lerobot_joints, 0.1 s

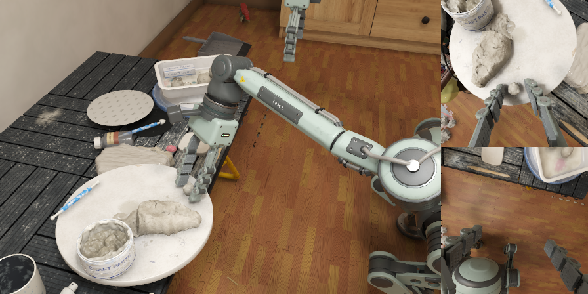R joints 81 33 -77 93 83 -98 58, 573 -113 532, 0 0 -100, 0 -100 0, 116. L joints 53 23 -50 70 26 -93 80, 708 247 393, 26 31 -91, 77 -64 0, 42. Torso joints 17. Camera 475 809 972, 23 -75 -63, -96 -28 -1
{"right_j1.pos": 80.8, "right_j2.pos": 33.0, "right_j3.pos": -77.1, "right_j4.pos": 92.7, "right_j5.pos": 82.6, "right_j6.pos": -98.1, "right_j7.pos": 58.2, "right_grip.pos": 100, "left_j1.pos": 53.0, "left_j2.pos": 22.9, "left_j3.pos": -50.0, "left_j4.pos": 69.7, "left_j5.pos": 26.3, "left_j6.pos": -93.0, "left_j7.pos": 79.9, "left_grip.pos": 36, "t1.pos": 17.4}

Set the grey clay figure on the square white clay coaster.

{"right_j1.pos": 80.8, "right_j2.pos": 33.0, "right_j3.pos": -77.1, "right_j4.pos": 92.7, "right_j5.pos": 82.6, "right_j6.pos": -98.1, "right_j7.pos": 58.2, "right_grip.pos": 100, "left_j1.pos": 53.0, "left_j2.pos": 22.9, "left_j3.pos": -50.0, "left_j4.pos": 69.7, "left_j5.pos": 26.3, "left_j6.pos": -93.0, "left_j7.pos": 79.9, "left_grip.pos": 20, "t1.pos": 17.4}
